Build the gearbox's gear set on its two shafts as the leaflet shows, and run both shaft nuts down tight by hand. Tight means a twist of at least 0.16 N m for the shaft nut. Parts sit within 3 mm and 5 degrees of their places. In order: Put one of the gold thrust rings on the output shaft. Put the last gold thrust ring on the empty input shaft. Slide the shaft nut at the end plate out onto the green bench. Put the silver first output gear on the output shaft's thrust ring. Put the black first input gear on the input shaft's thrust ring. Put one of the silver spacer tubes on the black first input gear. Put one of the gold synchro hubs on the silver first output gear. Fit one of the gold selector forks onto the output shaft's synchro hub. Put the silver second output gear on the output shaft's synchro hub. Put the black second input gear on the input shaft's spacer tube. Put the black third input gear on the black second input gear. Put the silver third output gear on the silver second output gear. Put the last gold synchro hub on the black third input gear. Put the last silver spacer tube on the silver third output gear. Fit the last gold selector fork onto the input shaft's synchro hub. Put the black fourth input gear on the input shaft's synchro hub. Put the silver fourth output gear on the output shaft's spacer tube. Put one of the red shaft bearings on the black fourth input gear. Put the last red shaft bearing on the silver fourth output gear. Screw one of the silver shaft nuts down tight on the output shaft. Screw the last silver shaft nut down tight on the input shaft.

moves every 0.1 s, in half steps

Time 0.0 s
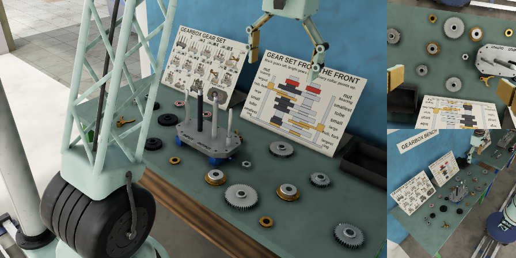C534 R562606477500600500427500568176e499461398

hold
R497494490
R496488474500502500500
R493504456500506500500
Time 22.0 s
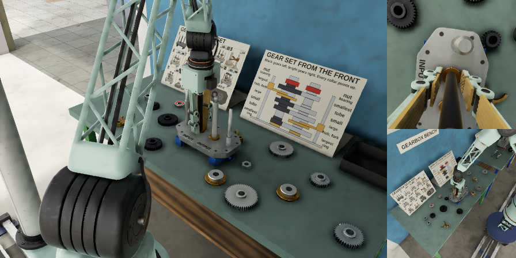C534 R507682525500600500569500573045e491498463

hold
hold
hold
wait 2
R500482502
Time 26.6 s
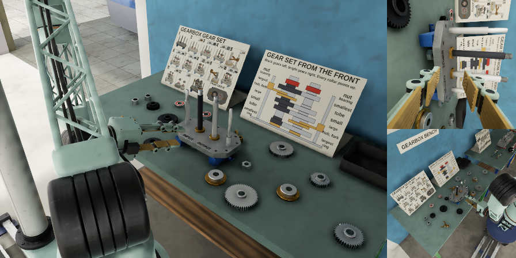C534 R485677496579528554528404509050e405537483

R519542487504506464500
R516552499504506470500
R514554505504506478500
R510544505503504486500
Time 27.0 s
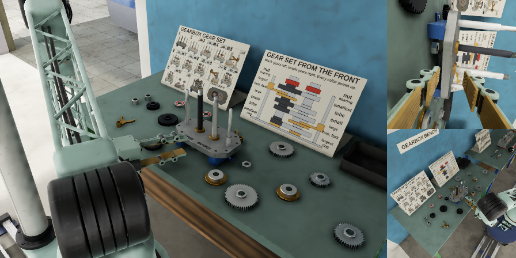C534 R488687497585512551510401505050e399565493

R506530504503502490500
R504514500
hold
hold
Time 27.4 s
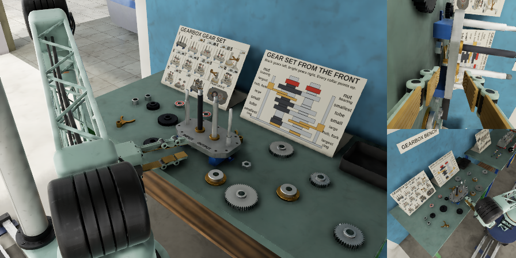C534 R489690497586508551507400504050e398574495

hold
R498500506498492502500
R497500510498486502500
R497498512498480504500
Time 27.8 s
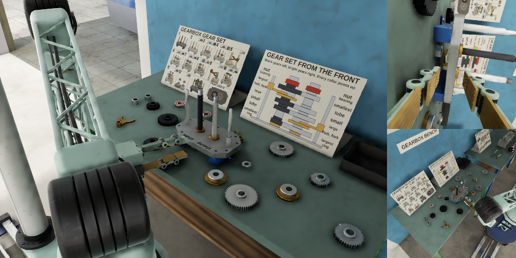C534 R489690498582510556508400506050e399574496

R495500514498478504500
R495498516498476504500
R497500516496478502500
R503500518498480502500
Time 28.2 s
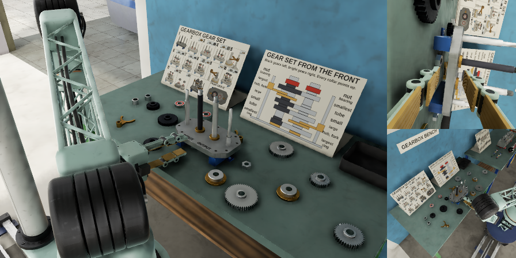C534 R488689502572513568510401509050e405575498

R507500522498482502500
R518500525
R524500528
R528502532
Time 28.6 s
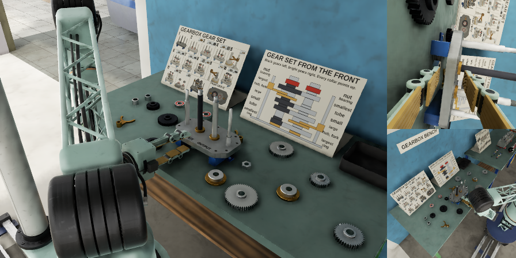C534 R492689507568514572510401511050e416574502

R530500530
R528500530
R528500530
R524500526
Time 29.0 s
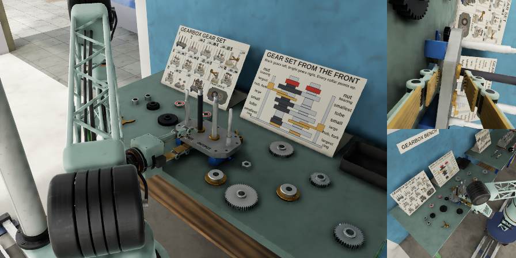C534 R498689514569514571509401510050e427572504

R521502521
R511506511
R504510504500498500500
hold
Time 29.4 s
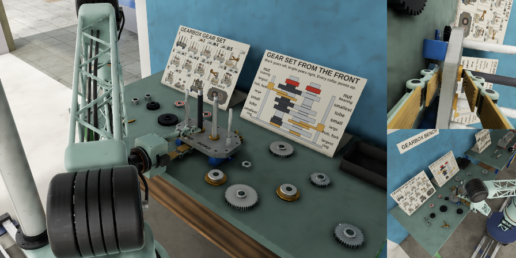C534 R500691516568514572509401510049e432572505

hold
hold
hold
R489500489
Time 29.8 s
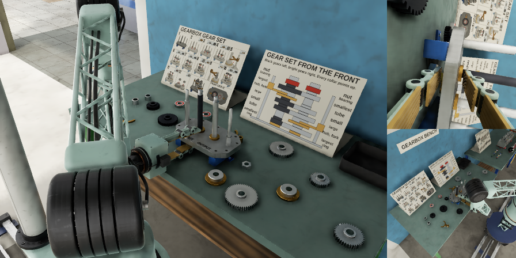C534 R500691516568514572510401510049e433573506

R478500477
R470500470
R472502468
R470502466
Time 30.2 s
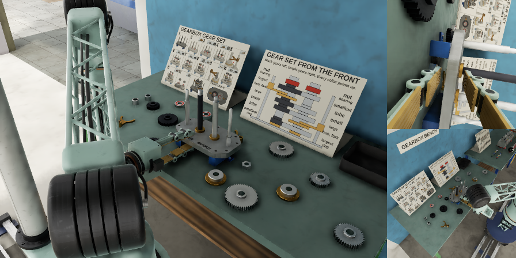C534 R494691509567514573510401510049e424575504

R468502466
R468502466
R470500466
R470500466
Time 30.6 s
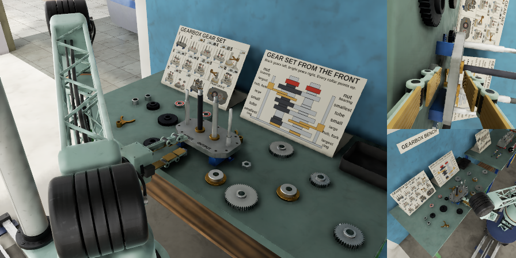C534 R487691502567514573510401510049e411579501

R468500466
R470502468
R472502470
R478502475
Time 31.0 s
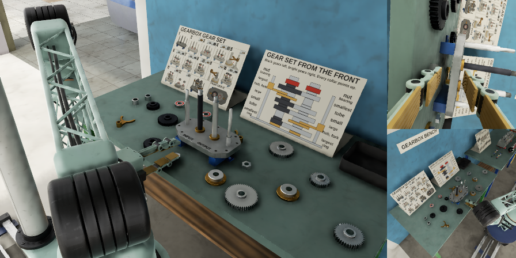C534 R481691496567514573510401510049e397582497

R485500485
R494500494
R498500498
hold
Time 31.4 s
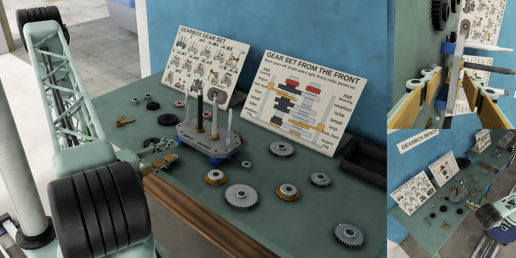C534 R479691494568514572509401510049e392583494

hold
R506484504500504500500
R517466509500510500500
R536450506494518500500
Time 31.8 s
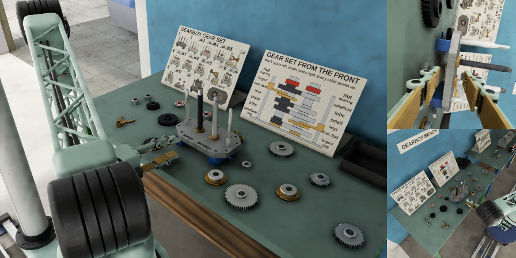C534 R482686495571514569510401510050e394577494

R552444498488526501500
R561444488484530503500
R563452482482532507500
R562460476479532511500
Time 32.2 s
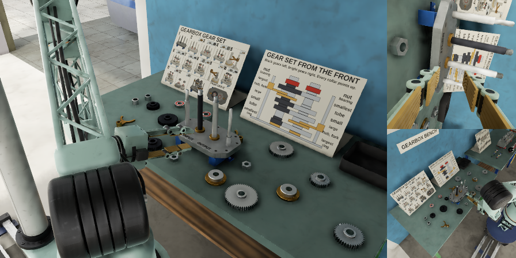C534 R495675493583523551515403518050e407550490

R564464472477530514500
R562472470477528518500
R562480472477526522500
R564486472478522526500
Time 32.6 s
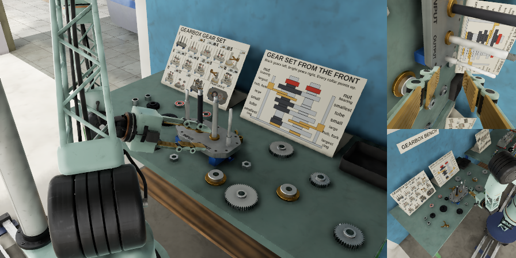C534 R508670487587540530531410529050e427523482

R568490473478518528500
R573496477480516529500
R573502483484512531540
R571506487488506531540
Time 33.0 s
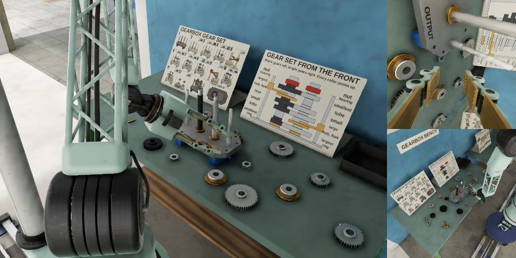C534 R523670482579559515551422537052e453504471

R569508489490502531540
R568510493494498530540
R564514498496494530540
R558516498498490530535
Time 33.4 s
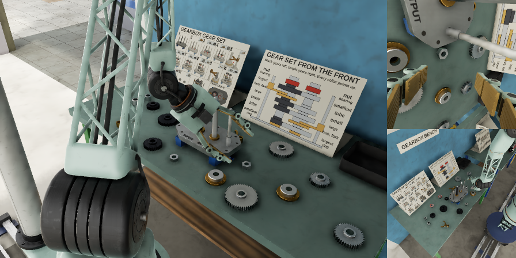C534 R537673481565575512565437542107e477493460

R550518499500486530500
R542520495500482532500
R528520492500480534500
R513520487498478534500
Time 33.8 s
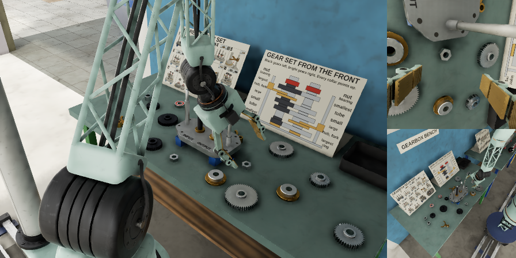C534 R545677480545587518572453551121e497487449

R499518480496476532500
R488516471494474532500
R481516461490474531500
R478514449488476529500
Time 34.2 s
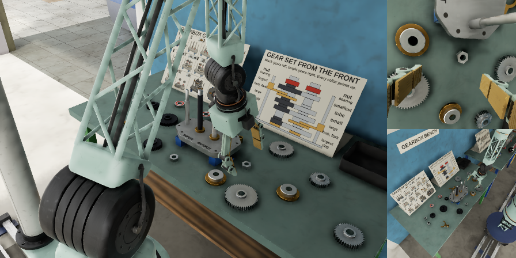C534 R542681473523596518569471566121e510484439

R480514439486476527500
R483514431482476523500
R487516431481480521500
R490516447483486515500
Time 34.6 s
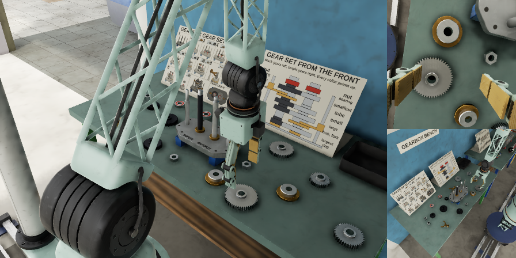C534 R539683460506599509560489579121e519484432

R495520456487490509500
R498520464488492507500
R498518464488492505500
R498522470490494505500
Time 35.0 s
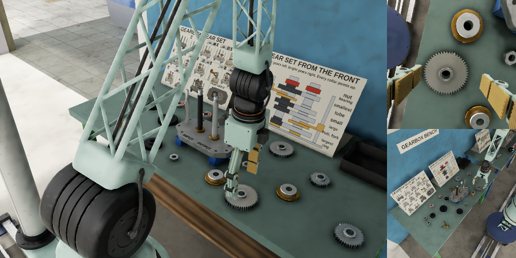C534 R539687452501600502555497583121e524486432

R497528478494496504500
R499522490496498502500
hold
hold
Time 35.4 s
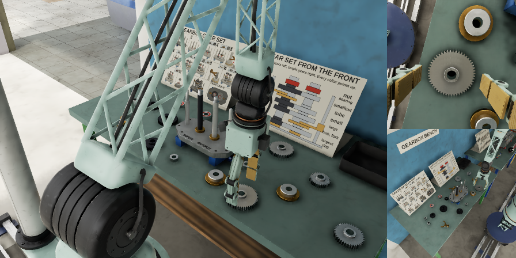C534 R539690450500600500554500584121e527489435

hold
R500520500
R500536500
R500538500
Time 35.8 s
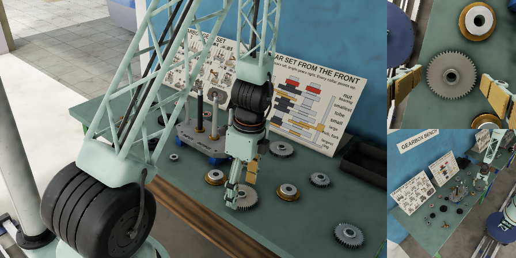C534 R539695450500600500554500584121e529493438

R500524500
hold
R500504500
hold
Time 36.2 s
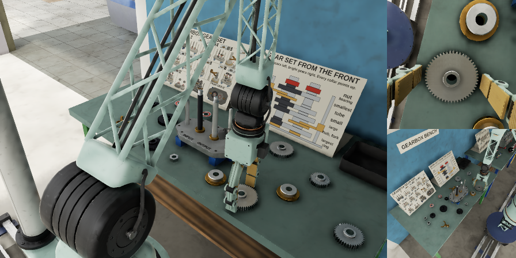C534 R539697450500600500554500584121e531495440

R500500500500500500469
hold
hold
hold
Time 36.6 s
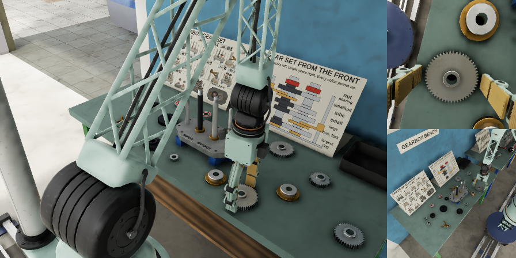C534 R539697450500600500554500584121e531495440

hold
hold
hold
hold
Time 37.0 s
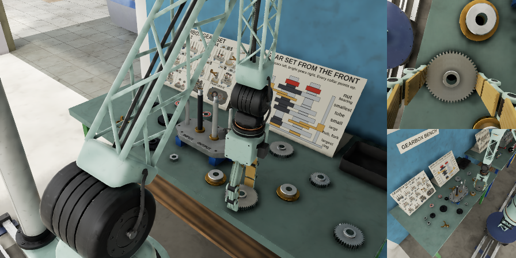C534 R539697450500600500554500584100e531495440

hold
hold
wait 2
R500482502
R500460506
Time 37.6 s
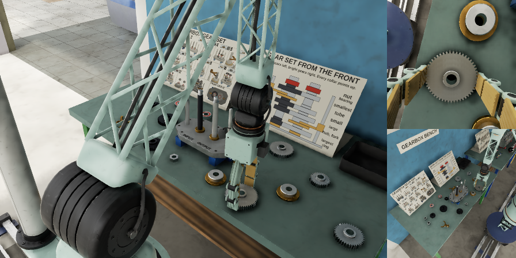C534 R539696450500600500554500584100e531495440

R497430514
R494406524500502500500
R488396535500504500500
R487396543502504498500
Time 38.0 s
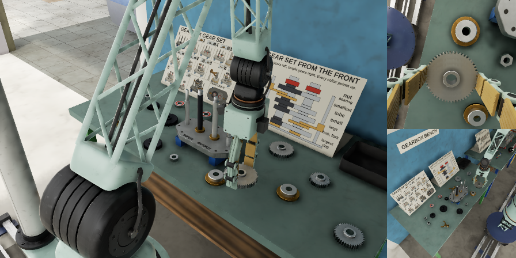C534 R537677456500600499556501583100e519481429

R485402549502506500500
R484402553502506500500
R484404553502506502500
R484404555502506502500
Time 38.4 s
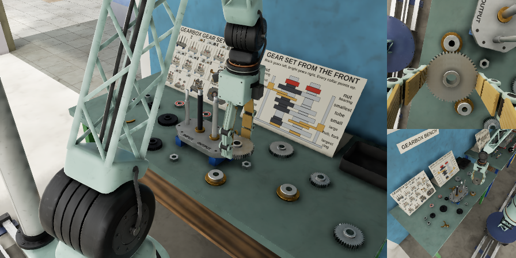C534 R534657467500600499560501580100e504471419

R484406557502506502500
R482410563502506500500
R479422574502506500500
R476436586502506500500
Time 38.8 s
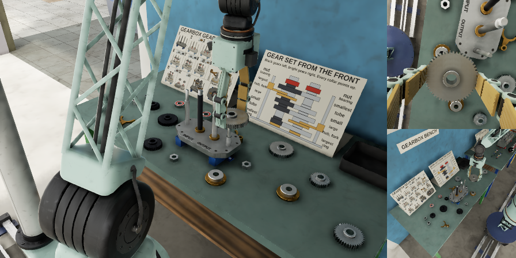C534 R529640480501600499564501577100e495466413

R474456596502506502500
R471474600502506502500
R471490598504504502500
R472498590504504500500
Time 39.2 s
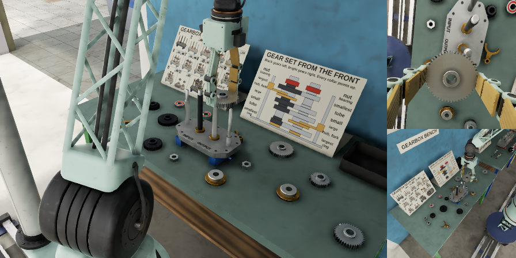C534 R523635501500600498566502575100e492469422

R479500576506504500500
R482502559
R488504537504502502500
R493504520
